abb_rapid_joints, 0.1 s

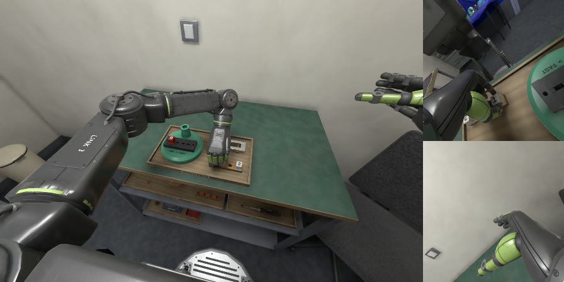R joints 25 59 10 140 -134 69 -63, 459 -260 356, 67 72 -18, 73 -68 3, 96, tips 15 -12 123, 21 106 124, 4 106 125, -13 107 122, -28 104 102. L joints 87 15 -97 69 119 -104 -126, 435 74 43, 0 0 -100, 100 -3 0, 14, tips 15 -26 124, 15 -66 126, 7 -44 74, -10 -40 66, -22 -40 60. Torso joints 404. Base. Camera 101 14 513, 67 14 -73, 20 -98 0
T_ROB_R: MoveAbsJ [24.7,58.9,10.2,140.4,-133.9,68.7,-63.0], vmax, fine, tool0;
T_ROB_R: g_MoveTo 96.0;
T_ROB_R: Set_thumb [14.9,-12.0,123.1];
T_ROB_R: Set_index [21.1,105.6,124.2];
T_ROB_R: Set_middle [3.9,106.3,125.3];
T_ROB_R: Set_ring [-12.5,106.7,121.6];
T_ROB_R: Set_little [-28.2,104.4,102.2];
T_ROB_L: MoveAbsJ [86.8,14.8,-97.1,68.7,119.5,-103.9,-126.1], vmax, fine, tool0;
T_ROB_L: g_MoveTo 13.8;
T_ROB_L: Set_thumb [15.3,-26.1,124.1];
T_ROB_L: Set_index [15.1,-66.1,125.5];
T_ROB_L: Set_middle [6.7,-43.7,73.6];
T_ROB_L: Set_ring [-10.2,-40.3,65.7];
T_ROB_L: Set_little [-21.6,-39.5,59.6];
Set_torso [404.3];
Set_base [0.0,0.0,0.0];

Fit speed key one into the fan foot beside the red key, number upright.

T_ROB_L: g_MoveTo 8.4;
T_ROB_L: Set_thumb [15.3,-28.8,124.1];
T_ROB_L: Set_index [15.9,-61.2,125.5];
T_ROB_L: Set_middle [6.6,-43.5,73.0];
T_ROB_L: Set_ring [-10.3,-40.2,65.6];
T_ROB_L: Set_little [-21.1,-39.6,59.3];
Set_base [-0.1,-0.2,0.0];
